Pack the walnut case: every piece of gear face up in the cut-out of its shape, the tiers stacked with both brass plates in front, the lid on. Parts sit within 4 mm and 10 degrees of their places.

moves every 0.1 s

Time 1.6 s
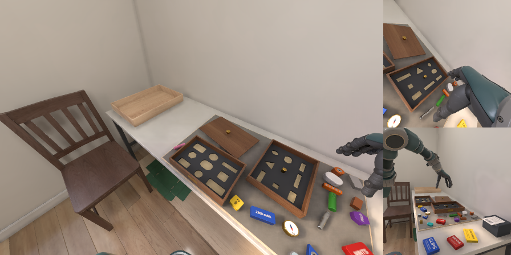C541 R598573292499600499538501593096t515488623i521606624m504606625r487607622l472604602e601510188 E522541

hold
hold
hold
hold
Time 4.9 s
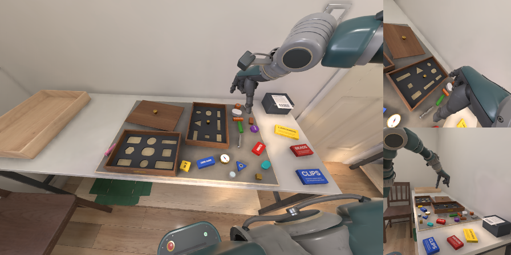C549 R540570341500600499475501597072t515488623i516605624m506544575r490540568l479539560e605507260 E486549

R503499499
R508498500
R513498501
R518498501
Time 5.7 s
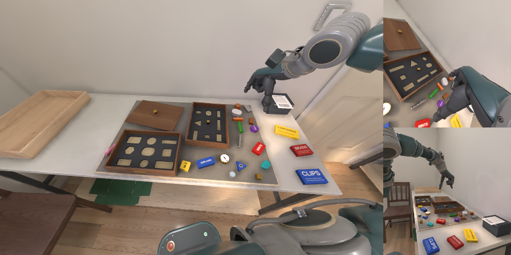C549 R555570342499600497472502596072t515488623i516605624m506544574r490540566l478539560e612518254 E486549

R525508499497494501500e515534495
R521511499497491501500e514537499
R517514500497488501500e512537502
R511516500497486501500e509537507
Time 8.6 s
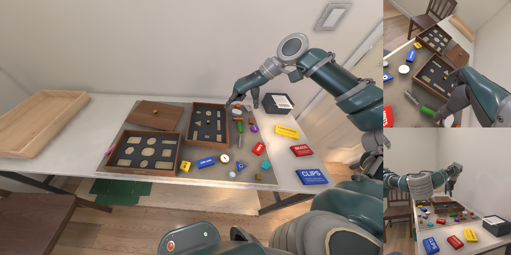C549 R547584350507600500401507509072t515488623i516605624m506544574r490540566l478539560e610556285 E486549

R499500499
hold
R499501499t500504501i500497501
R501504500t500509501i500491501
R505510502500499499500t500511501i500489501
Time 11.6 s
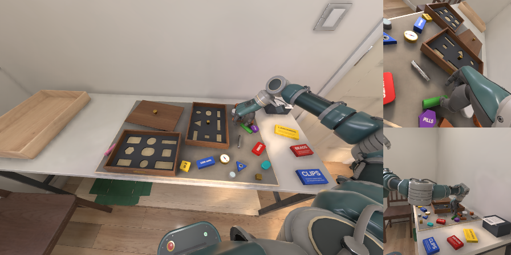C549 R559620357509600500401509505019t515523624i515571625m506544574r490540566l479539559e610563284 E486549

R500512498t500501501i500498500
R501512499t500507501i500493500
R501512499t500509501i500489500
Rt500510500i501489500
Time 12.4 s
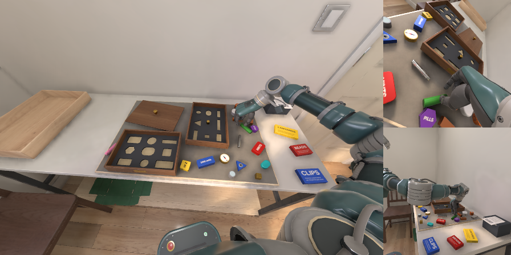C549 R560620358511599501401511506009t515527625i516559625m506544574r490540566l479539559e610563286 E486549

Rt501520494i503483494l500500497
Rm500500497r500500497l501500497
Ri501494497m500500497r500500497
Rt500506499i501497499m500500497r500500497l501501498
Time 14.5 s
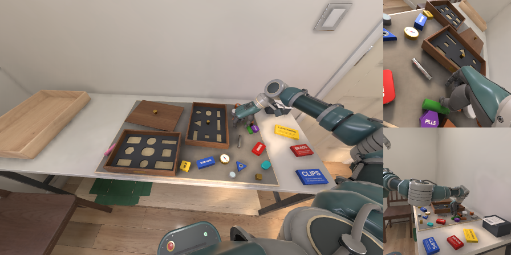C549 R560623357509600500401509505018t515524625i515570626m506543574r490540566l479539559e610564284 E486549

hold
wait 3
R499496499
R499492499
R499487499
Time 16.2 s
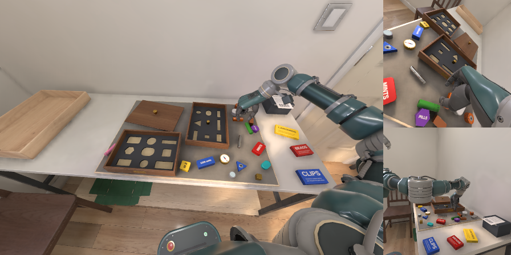C549 R560609357509600500401509505018t515524625i515570626m506543574r490540566l479539559e610560284 E486549

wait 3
R500499499500502500500t500496500i500504500
R501499499500505500500t500490500i500510500
R502499498501510500500t500485500i500514500
R503499498501514501500t500483500i500517500
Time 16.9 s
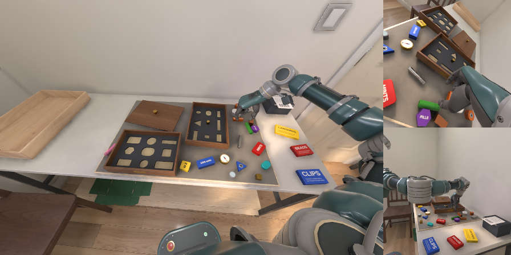C549 R560609357509600499401509513031t515515625i515579626m506543574r490540566l479539559e611560282 E486549

R504498498502516501500t500484500i500515500
R504498498502518501500i500510499
R505499498502519501500
R505499498501519501500
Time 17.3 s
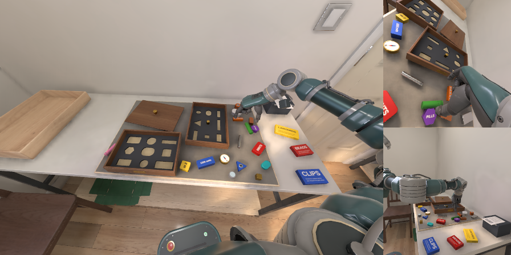C549 R562609357507600500408507538054t515500625i515594625m506543574r490540566l479539559e614558276 E486549

R504499498501518501500
R504499498501518501500
R505499498502518501500
R504498498502519501500
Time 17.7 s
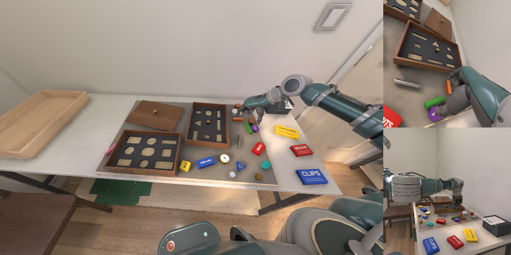C549 R564608357506600499421505561055t515499625i515594625m506543574r490540566l479539559e617556270 E486549

R504498498501519501500
R504499498501518501500
R504499498501518501500
R505499498501519501500
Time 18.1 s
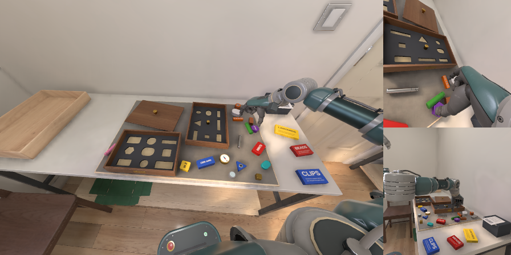C549 R566608356504600500437503578055t515499625i515594625m506543574r490540566l479539559e618555265 E486549

R505498498501519501500
R504498498500519501500
R504499498500519501500
R504499498500518501500
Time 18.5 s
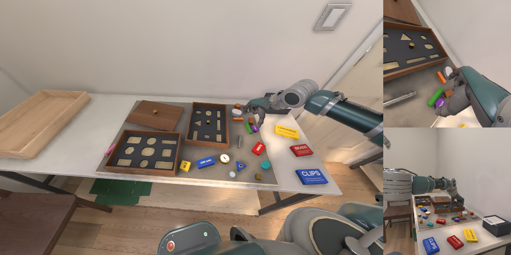C549 R568608356502600499465501594055t515499625i515594625m506543574r490540566l479539559e619554263 E486549

R504499498501517501500
R503498498501515501500
R502499498500511501500
R501499499500508500500
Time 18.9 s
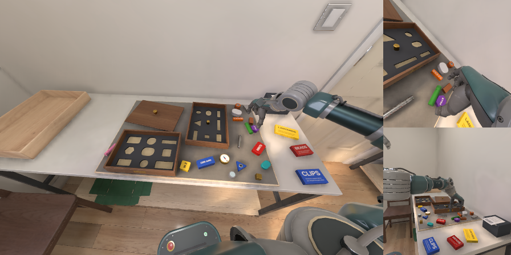C549 R570608356500600500484500599055t515499625i515594625m506543574r490540566l479539559e619553262 E486549

R500499499500504500500
hold
hold
hold
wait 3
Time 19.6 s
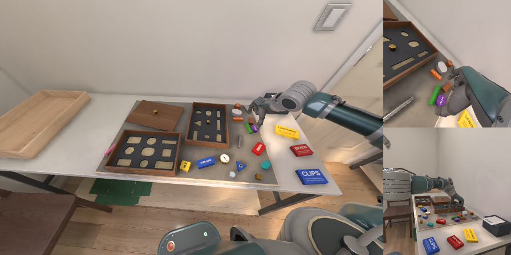C549 R570608356500600499489501599055t515499625i515594625m506543574r490540566l479539559e619553262 E486549

R499506499
R500514500
R500523500
R499528500t500502500i500498500
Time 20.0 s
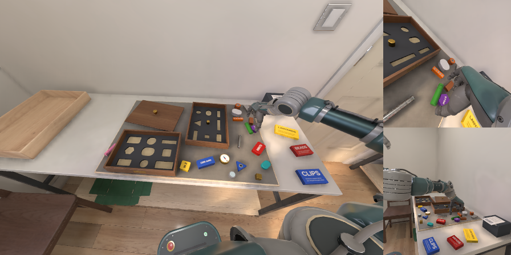C549 R570615356500600499489501599055t515499625i515594625m506543574r490540566l479539559e619554263 E486549

R499526499t500503500i500495500
R499518499t500508501i500490501m500500498r500500498l500500498
R499509499t500501500i500498500m500501500r499500500l500499500
Ri500503500m500500501r500500501l500500501
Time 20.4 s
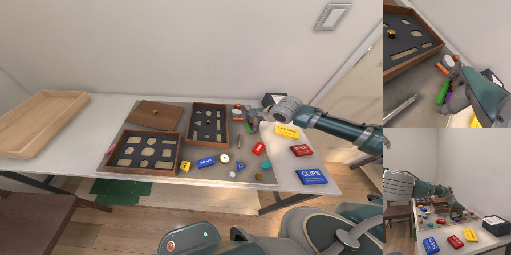C549 R570622356500600499489501599047t515504625i515588626m506544574r490540565l479539559e619555264 E486549

Rt500497499m500500501r500500501l500500501
Rt500500499i500497500
Rt500506500i500494500
Ri500495500
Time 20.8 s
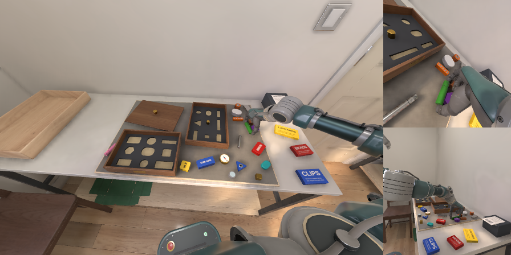C549 R570622356500600499489501599045t515505624i515587625m506544574r490540566l479539559e619555264 E486549

Rt500506500i500495500
R500499499t500502500i500497500
Rt500508500i500490500m500500498r500500498l500500498
Rt501515499i501483499m500500497r500500497l501500497
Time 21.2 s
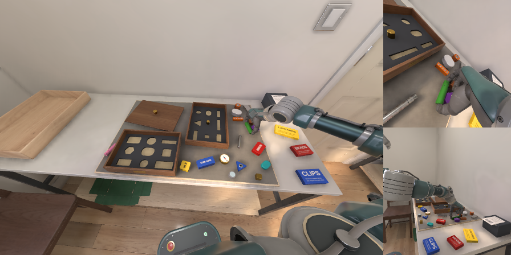C549 R570622356500600499489501599043t515506624i515585625m506544573r490540565l478539558e619555264 E486549

Rt501518499i501482499m500500497r500500497
Rt501519499i502482498m500500497r500500497l501501497
Rm500500497r500500497
Rm500500497r500500497l500500498
Rm500500497r500500497l500500498
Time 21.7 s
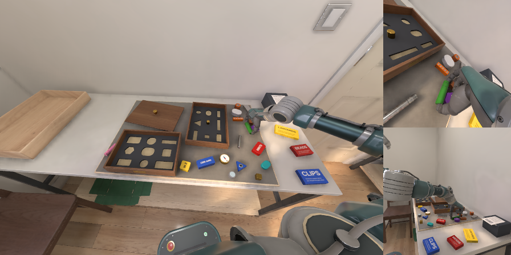C549 R570622356500600499489501599042t515507624i516584625m506544568r490540561l479540555e619554264 E486549

hold
R499498499t501519499m500500497r500501497l500501498
R499493499
R499486499m500500497l500501498
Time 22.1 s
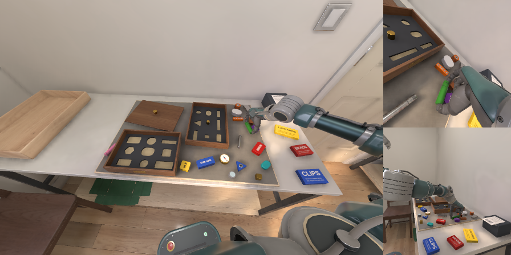C549 R570620356500600499489501599042t515507624i516584625m506544565r490541558l478541552e619554264 E486549

R497473498500499499500r500501498
R492464497500497499500
R478468495500492499500m500501499r499501499l500501499
R464480492500486499500
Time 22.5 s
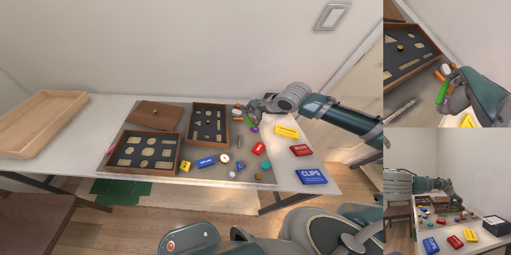C549 R566609355501600500483501599042t515507624i516584625m506544564r490542556l478541551e619554264 E486549

R455491490500483498500
R454497490500482498500
R454500490499482498500
R455500490499483498500
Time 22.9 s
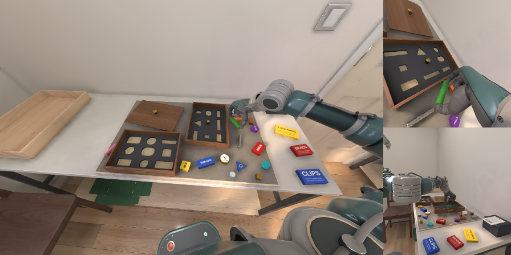C549 R546606351505600500456502590043t515507624i516584625m506545563r490542556l478542551e616557272 E486549

R454500489499483499500e490506525
R454499489499482499500e488503526
R455499490499482498500
R455500490499482498500
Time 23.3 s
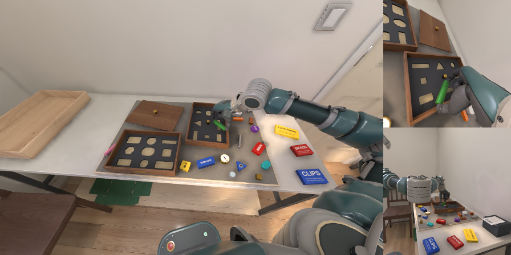C549 R529606347507600500437504578043t515507624i516584625m506545563r490542556l478542551e611560283 E486549

R454500490499483499500
R454499489498483499500
R454499489498482498500
R455499490498482498500
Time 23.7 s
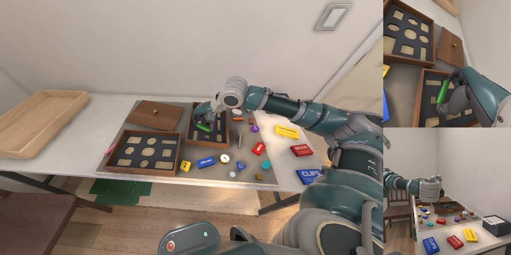C549 R508606343510599500418508556043t515507624i516584625m506545563r490542556l478542551e601563297 E486549

R454500490498483498500
R454499489498483499500
R454499489498483499500e467502527
R455499490498483498500e465500526
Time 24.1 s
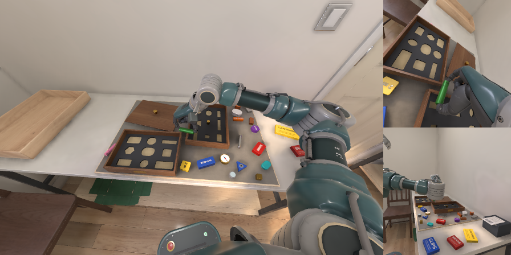C549 R492606339512599499408511536043t515507624i516584625m506545563r490542556l478542551e587565310 E486549

R455500490498482498500
R456502490498483499500
R463510491498486499500
R472518492499489499500t502519499i500482499r500501500
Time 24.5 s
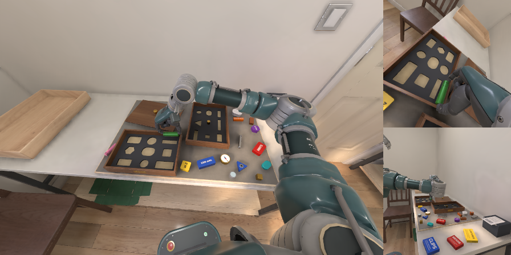C549 R473609335515599499402515511043t515507624i516584625m506545563r490542556l478542551e571567319 E486549

R484520495
R493516498500498500500
R499509499
R499503499
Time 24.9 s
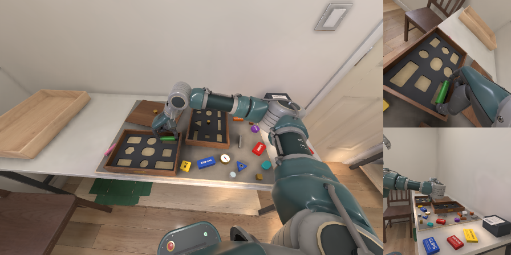C549 R470615334515599500401515507043t516507625i514584626m506545563r490543556l478542551e567570320 E486549

hold
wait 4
Rt499519499i502482498
hold
R500500498500499500500
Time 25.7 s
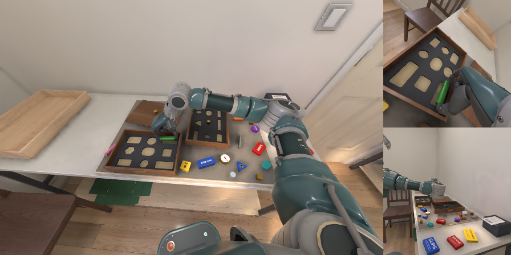C549 R470615334515599500401515507043t515507625i515584626m506545563r490543556l478542551e567570320 E486549

R501501498
R501502498500498500500
R501502498500498499500
R501502498500498499500
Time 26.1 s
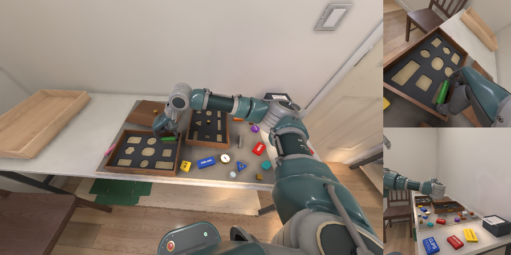C549 R471616334516599500401516505043t514507625i515584626m506545563r490543556l478542551e567571320 E486549

R500504498
R499505499
R498506499
R498505499t501511500i501490500
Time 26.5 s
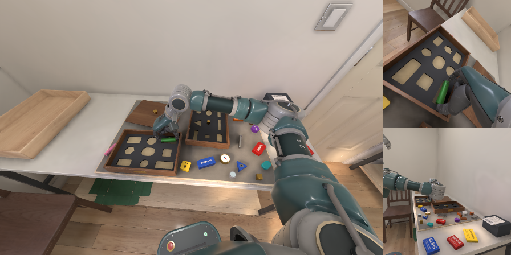C549 R471618334516599500401516504043t514507625i515584626m506545563r490543556l478542551e567572320 E486549

Rt500501500i500499500
R499500499500500500500t500499500i500501500
R499499499t500498500i500501500
Rt500498500i500502500
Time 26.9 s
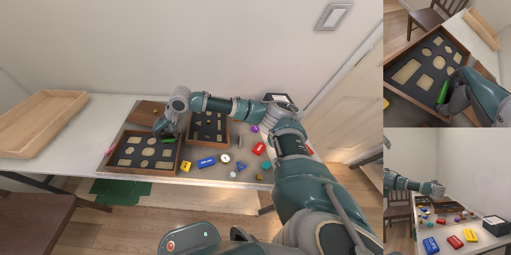C549 R471618334516599500401516504046t514505624i515586626m506545563r490543556l478542551e567572320 E486549

Rt500498500i500502500
Rt500497500i500503500
Rt500499500i500504500m500499505r500499502l500498503
hold
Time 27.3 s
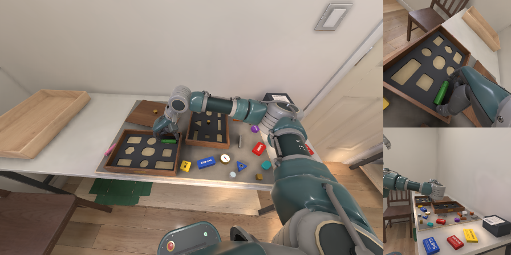C549 R471618334516599500401516504049t514503625i515589626m506545563r490543556l478542551e567572320 E486549

Rm500499505l501499503
Rm500500502r500500502
Rl501500502
Rr500500502
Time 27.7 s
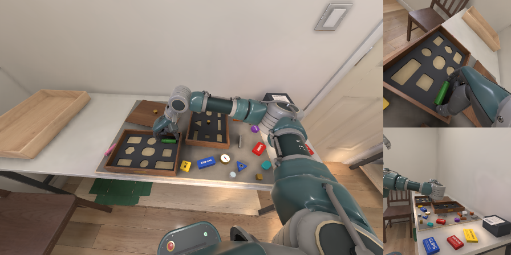C549 R471618334516599500401516504049t514503625i515591626m506544569r490542559l478540554e567572320 E486549

hold
Rr500499501
hold
R499498499
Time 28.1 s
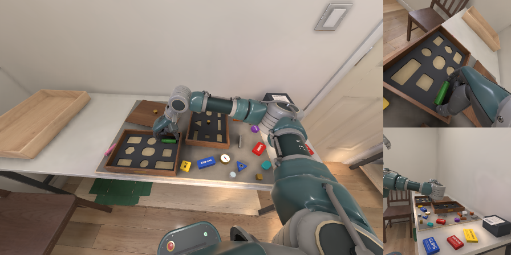C549 R471618334516599500401516504049t514503625i515591626m506544569r490541561l479540555e567572320 E486549

R499494499
R500487499r500500501
R500479498m500500503r500500502l500500502e501488502
R508477500m500500504r500499503l500499503
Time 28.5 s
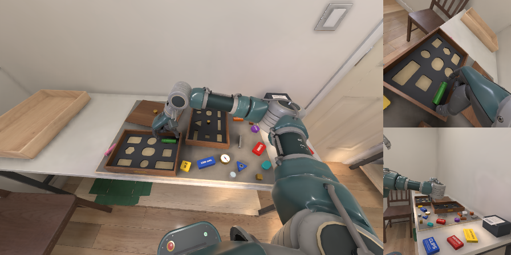C549 R471613334516599500401516504049t514503625i515591626m506544569r490541562l478540556e567570320 E486549

R527482504500499501500t501499500m500500504r500499503
R545490507500499502500t501503500i501497500m500500503r500500503l501499503
R554495509500499503500t500509500i500491500
R555499509499498503500t500511500i500489500
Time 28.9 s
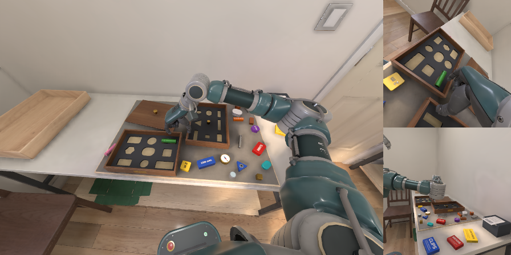C549 R487608337513599500401513503045t515506625i515588626m506544574r490540565l479539560e581567313 E486549

R555500509499498502500t500501500i500499500e541496471
R555500510500498502500t501506500i501495500m500500499r500500499l500500499e538492470
R556499510500498502500t500501500i500497500m500500501r500500501l500500499e534495469
R556500509500498502500t500503500i500496500e530497469
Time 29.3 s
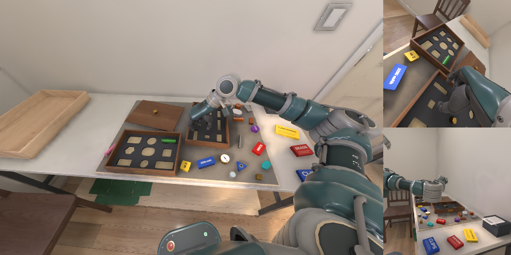C549 R510608342509600500400509499034t515513625i515580626m506544574r490540565l479539559e598566300 E486549

R556500509500498502500t500499500m500500501r500500501e527493470
R555500509500499502500t500507499i500492499m500500498r500500499
R555499510500499502500t500502500i500499500m500500499r500500499l500500501
R555499509500498502500t500506499i500494499l500501500
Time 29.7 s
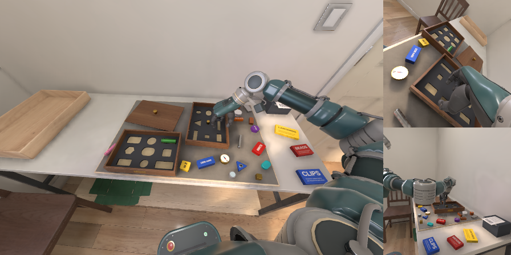C549 R534608346506600500400506497028t515516624i515575625m506544573r490540566l479539559e608563288 E486549

R556499510500498502500t500499500i500503500m500500501l500500501
R556500509500498502500r500500501
R555500509500498502500
R553500509
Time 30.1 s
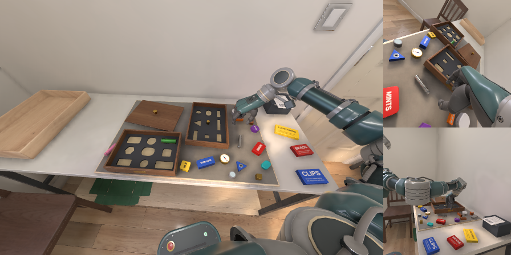C549 R557609351502600500400502494029t515516624i515578625m506543574r490540566l478539560e612561281 E486549

R550499509500499501500
R542499507500498501500
R530499504
R516499502500499500500
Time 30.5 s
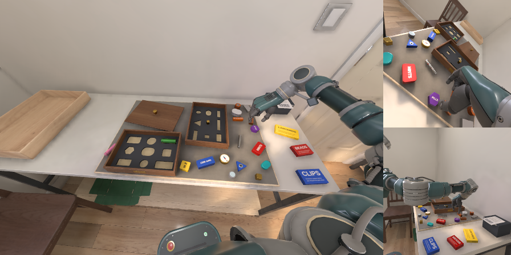C549 R575609354500600500400500493030t515516624i515578625m506544574r490540566l478539560e612561280 E486549

R506499500500500500500
hold
hold
hold
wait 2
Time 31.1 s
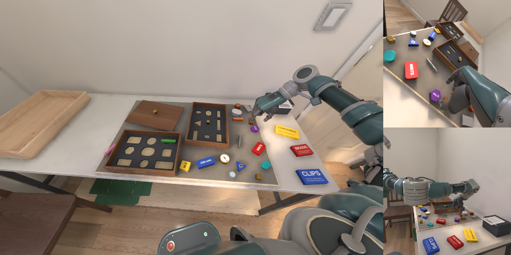C549 R577609354500600500400500492030t515516624i515578625m506544574r490540566l478539560e612561280 E486549

R500506499501499500500
R501513499501498500500
R501522499500498499500
R500528499500498499500t500501500i500498500
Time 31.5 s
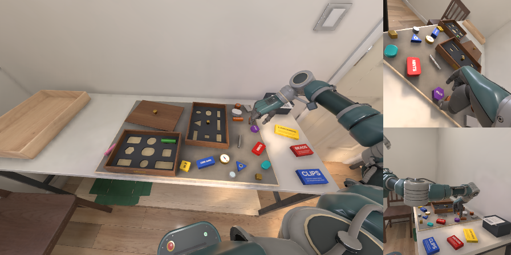C549 R577616354500600500400500490030t515516624i515578625m506544574r490540566l478539560e612562280 E486549

R500526499t500505500i500496500m500500499r500500499l500500499
R500518498t500501500i500499500m500500501
R499508498m500500501
Rt500499500i500501500m500500501l501500500
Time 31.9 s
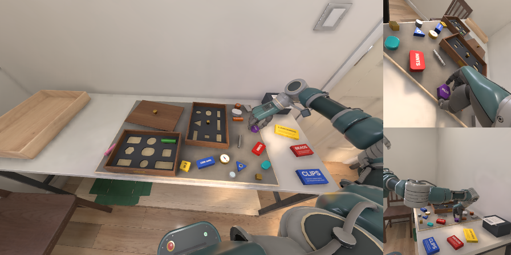C549 R578622354500600500401500489027t515518624i515576625m506543575r490540566l478539559e612564280 E486549

R499499499r500500501
Rt500502500i500498500
Rt500508500i500492500
Rt500502500i500497500m500500499
Rt500506499i500495499m500500498r500500499l500500499
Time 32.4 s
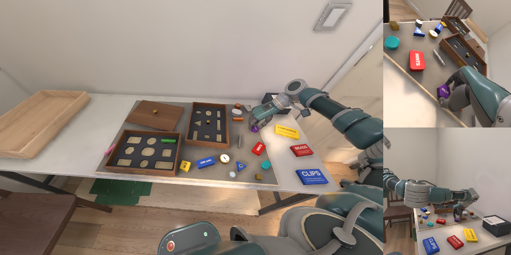C549 R578622354500600500401500489021t515521624i515572625m506543574r490540566l479539559e612564281 E486549

Rt501511498i501489498m500500497r500500497l500500498
Rt501518496i502483496m500500497l501500497
Rm500500497r500500497
Rt501517496m500500497r500500497l501500497
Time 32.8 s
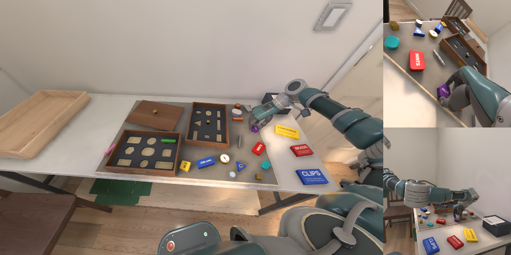C549 R578622354500600500401500489018t515524624i515570625m506544571r490540563l479539557e612564281 E486549

Ri502484496m500500497r500500497
Rm500500497r500500497l500500498
Rm500500497r500500497l500500498
R499498499
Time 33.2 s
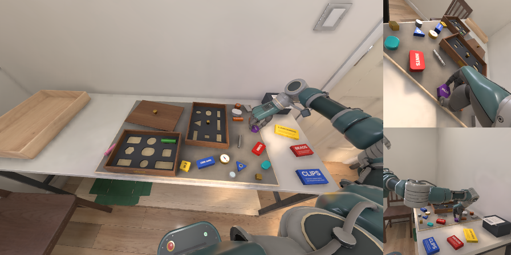C549 R578622354500600500401500489017t515524624i516570625m506544567r491540559l479539554e612564281 E486549

R499494499m500500497r500501497l500501498e500496501
R499487499
R498475498
R494466497500499500500m500501498r499501499l500501499
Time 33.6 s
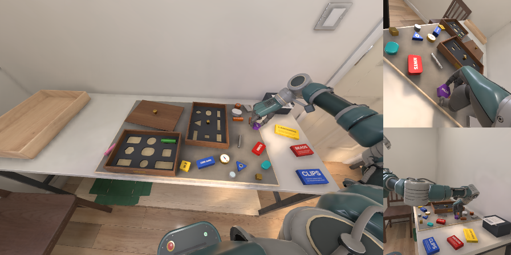C549 R577615354500600500401501489017t515524624i516570625m506544564r491541557l479540552e612562280 E486549

R479468495500498500500
R462478492500498500500
R450489489500497500500t502516496r500501499l500501499
R447496488500496500500
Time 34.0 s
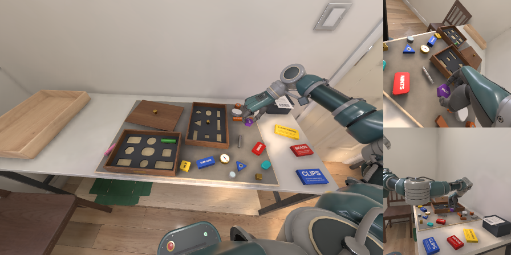C549 R564607352501600501401501486018t515524624i516570625m506545563r490542557l478541551e612561281 E486549

R446500488500496500500
R446500488500497500500
R446500488500497500500e490503516
R446499488500496501500
